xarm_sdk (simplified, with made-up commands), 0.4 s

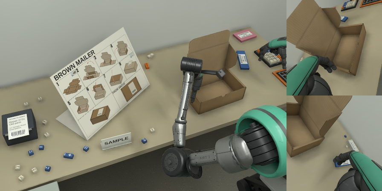R 481 -257 153, -7 -2 -100, 92 38 -7, 94, tips 15 -8 124, 24 101 126, 6 101 125, -9 40 66, -21 40 59. L 463 155 154, -8 7 -99, -73 67 11, 71, tips 15 -4 125, 24 -89 125, 7 -90 125, -10 -40 66, -22 -39 60. Base. Camera -314 752 1089, 64 -31 -70, -43 -90 0
right.set_servo_cartesian([481.2, -256.8, 153.4, -176.0, -0.3, 112.4])
right.set_gripper_position(834)
right.move_thumb(14.7, -8.1, 124.2)
right.move_index(23.7, 100.7, 125.8)
right.move_middle(6.5, 101.5, 125.2)
right.move_ring(-9.4, 40.1, 65.6)
right.move_little(-21.4, 39.6, 59.4)
left.set_servo_cartesian([463.4, 155.0, 154.1, 174.0, -0.4, -132.6])
left.set_gripper_position(624)
left.move_thumb(15.1, -3.8, 124.8)
left.move_index(23.6, -89.0, 125.4)
left.move_middle(6.5, -89.8, 125.1)
left.move_ring(-9.6, -40.3, 66.0)
left.move_little(-21.7, -38.9, 59.7)
base.move(0.0, 0.0, 0.0)

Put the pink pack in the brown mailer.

right.set_servo_cartesian([504.1, -355.8, 152.8, -177.3, -0.1, 94.2])
right.set_gripper_position(839)
right.move_thumb(14.9, -7.7, 124.3)
right.move_index(23.7, 102.2, 125.4)
right.move_middle(6.4, 101.4, 125.1)
right.move_ring(-9.4, 40.1, 65.7)
right.move_little(-21.2, 39.3, 59.8)
left.set_servo_cartesian([463.6, 155.4, 153.7, 173.9, -0.4, -132.6])
left.set_gripper_position(627)
left.move_thumb(15.7, -3.1, 124.8)
left.move_index(23.6, -88.8, 125.4)
left.move_middle(6.5, -89.6, 125.0)
left.move_ring(-9.7, -40.6, 65.3)
left.move_little(-21.4, -39.0, 59.2)
base.move(0.2, 0.0, 0.0)
